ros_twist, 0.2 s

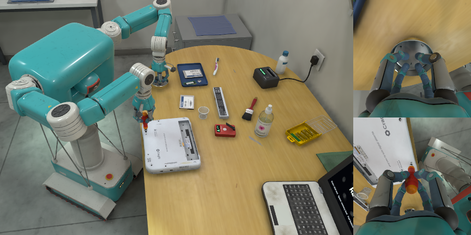R 469 -78 879, -2 2 -100, -92 40 3, 17, tips 0 -16 122, 14 0 122, 0 14 122, -16 0 122. L 333 292 775, 0 0 -100, 58 -82 0, 22, tips 0 17 123, 17 0 123, 0 -18 124, -17 0 123. Base. Camera 921 -764 1674, -30 65 -69, 90 44 3

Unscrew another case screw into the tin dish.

right_twist: {linear: {x: -0.003, y: 0.007, z: 0.000}, angular: {x: -0.04, y: 0.03, z: -2.16}}
right_gripper: {position: 0.002}
right_thumb: {thumb_x: 0.000, thumb_y: 0.000, thumb_z: 0.000}
right_index: {index_x: 0.000, index_y: 0.000, index_z: 0.000}
right_middle: {middle_x: 0.005, middle_y: 0.014, middle_z: 0.034}
right_ring: {ring_x: 0.000, ring_y: 0.000, ring_z: -0.005}
left_twist: {linear: {x: 0.000, y: 0.000, z: 0.000}, angular: {x: 0.00, y: 0.00, z: 0.00}}
left_gripper: {position: 0.021}
left_thumb: {thumb_x: 0.000, thumb_y: 0.000, thumb_z: 0.000}
left_index: {index_x: 0.000, index_y: 0.000, index_z: 0.000}
left_middle: {middle_x: 0.000, middle_y: 0.000, middle_z: 0.000}
left_ring: {ring_x: 0.000, ring_y: 0.000, ring_z: 0.000}
cmd_vel: {linear: {x: 0.000, y: 0.000}, angular: {z: 0.00}}
